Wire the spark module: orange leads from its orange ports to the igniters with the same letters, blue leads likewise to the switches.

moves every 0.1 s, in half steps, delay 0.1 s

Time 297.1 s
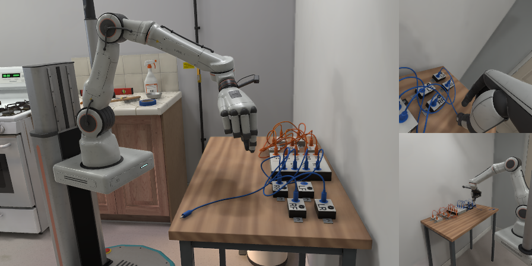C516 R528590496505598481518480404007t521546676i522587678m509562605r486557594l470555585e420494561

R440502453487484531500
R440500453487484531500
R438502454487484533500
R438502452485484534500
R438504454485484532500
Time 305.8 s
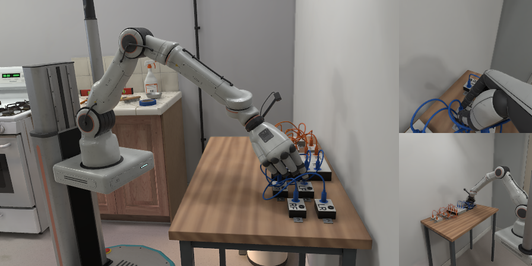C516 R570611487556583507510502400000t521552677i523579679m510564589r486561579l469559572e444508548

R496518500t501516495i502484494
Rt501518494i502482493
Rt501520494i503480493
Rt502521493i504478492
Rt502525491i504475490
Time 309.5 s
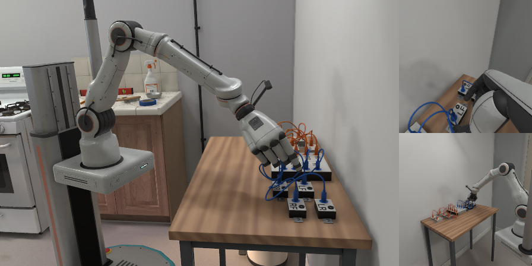C516 R561596487556583507509502400045t521518676i521606678m509562605r486557594l470556584e432500552

R481404501t500505500l500499501
R474410504t500506501
R462416507t500506501
R445434509
R438454507t500502500
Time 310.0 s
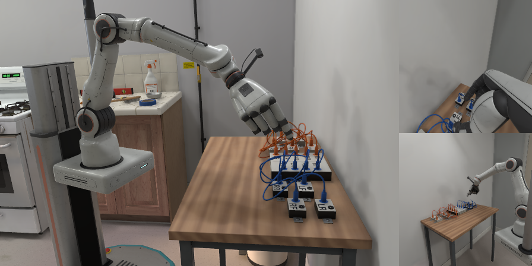C516 R552573488556583507509502400037t521526677i521606678m509562605r486557594l469555584e418493557

R459476506
R484492502
hold
hold
hold
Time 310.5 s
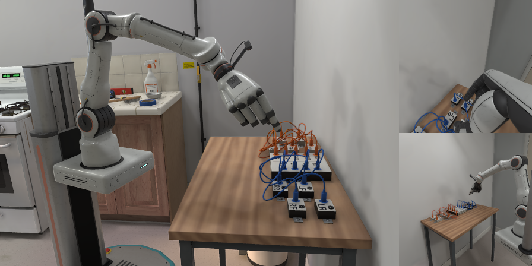C516 R547570489555583507509502400036t521527677i521606678m509562605r486557594l469555584e413492559

hold
hold
hold
hold
hold
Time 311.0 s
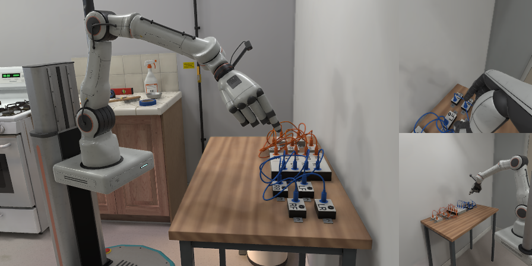C516 R547570489555583507509502400036t521527677i521606678m509562605r486557594l469555584e413492559

hold
hold
hold
hold
hold
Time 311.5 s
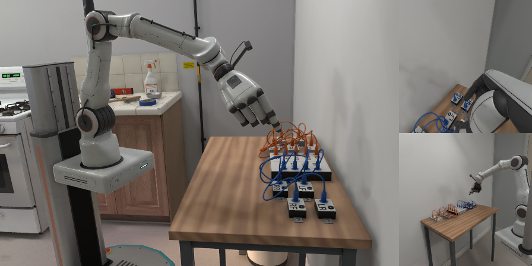C516 R547570489555583507509502400036t521527677i521606678m509562605r486557594l469555584e413492559

done
